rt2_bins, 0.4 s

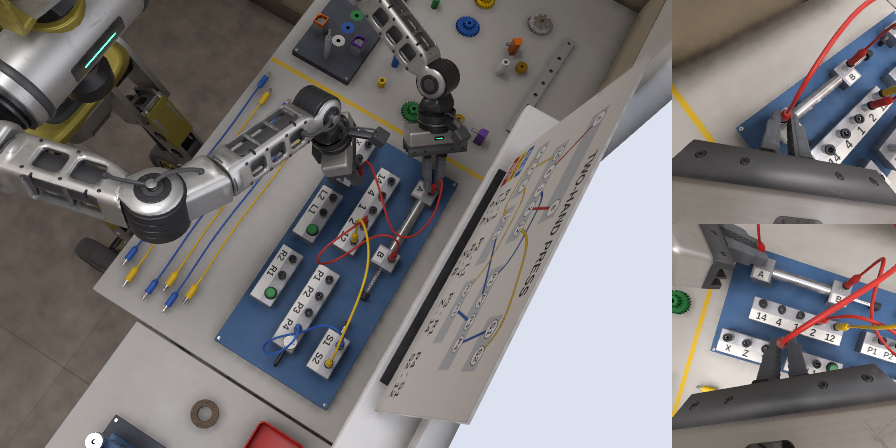R 522 122 114, 41 9 -91, 47 -87 12, 11. L 652 205 68, 41 -50 -76, -78 -63 0, 11. Base. Camera 649 -335 1163, -10 32 -94, 86 50 8

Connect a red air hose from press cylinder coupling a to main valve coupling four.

0 156 136 117 167 97 103 255 128 128 128 128 128 128 255 128 128 128
